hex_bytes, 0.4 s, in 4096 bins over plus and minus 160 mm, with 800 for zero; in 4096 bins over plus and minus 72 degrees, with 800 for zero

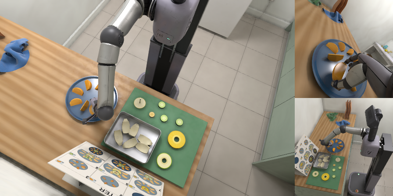R -175 966 375, -18 98 -6, -37 -1 93, 37, tips 13 6 104, 12 74 105, 5 38 54, -9 36 49. Base. Camera 1016, 9 90 42, 100 -10 0

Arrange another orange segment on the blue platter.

7FA802805800804805BB0800800800800800800800800800800800800800800800
